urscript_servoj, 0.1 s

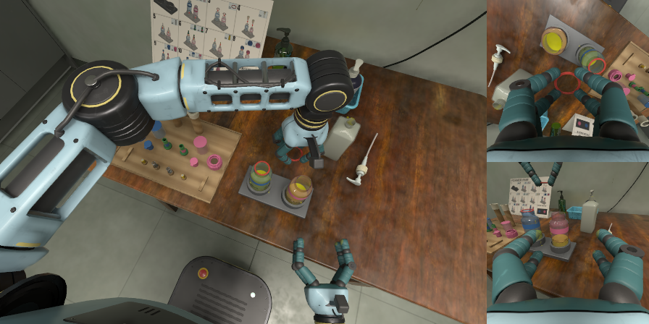R joints -64 11 2 135 -33 20 128, 324 -190 131, 94 33 -7, 33 -94 0, 81, tips 18 -49 131, 19 49 131, -19 49 131, -19 -49 131. L joints 94 -1 -91 67 94 -91 4, 485 -64 220, -1 1 -100, -44 90 1, 19, tips 19 17 131, 19 -18 131, -19 -19 131, -19 18 131. Torso joints 679. Base. Camera 211 -41 711, 39 14 -91, 36 -93 1
servoj([-1.1248, 0.1932, 0.0408, 2.3557, -0.5761, 0.3502, 2.2306]) # right
rq_move(69) # right
set_thumb([0.018, -0.049, 0.131]) # right
set_index([0.019, 0.049, 0.131]) # right
set_middle([-0.019, 0.049, 0.131]) # right
set_ring([-0.019, -0.049, 0.131]) # right
servoj([1.6399, -0.0093, -1.5874, 1.1638, 1.6491, -1.5912, 0.0612]) # left
rq_move(212) # left
set_thumb([0.019, 0.017, 0.131]) # left
set_index([0.019, -0.018, 0.131]) # left
set_middle([-0.019, -0.019, 0.131]) # left
set_ring([-0.019, 0.018, 0.131]) # left
set_torso([0.679])
set_base([0.000, 0.000, 0.0000])

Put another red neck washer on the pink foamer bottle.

servoj([-1.1243, 0.1948, 0.0408, 2.3556, -0.5761, 0.3503, 2.2313]) # right
set_ring([-0.019, -0.050, 0.131]) # right
servoj([1.5951, -0.1207, -1.6068, 1.0030, 1.6143, -1.5509, 0.0637]) # left
rq_move(245) # left
set_thumb([0.019, 0.013, 0.130]) # left
set_index([0.019, -0.012, 0.129]) # left
set_middle([-0.019, -0.011, 0.129]) # left
set_ring([-0.019, 0.011, 0.129]) # left
set_base([0.000, 0.000, 0.0001])
